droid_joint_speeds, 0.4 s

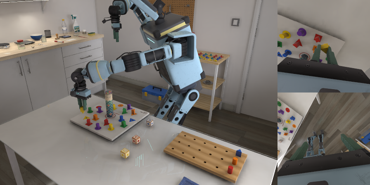R joints 1 136 44 122 -47 79 -127, 361 -237 425, 0 0 -100, 0 -100 0, 110. L joints 107 22 -105 43 101 -75 68, 659 269 128, 0 -2 -100, 74 -67 1, 20. Torso joints 447. Base. Camera 615 1527 778, -21 -88 -42, -97 24 -1

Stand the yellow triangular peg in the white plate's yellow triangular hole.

[0.00, 0.00, 0.00, 0.00, 0.00, 0.00, 0.00, 0.00, -0.06, -0.12, 0.00, 0.21, -0.11, 0.07, 0.42, 1.00, 0.000, 0.000, 0.000, 0.000]
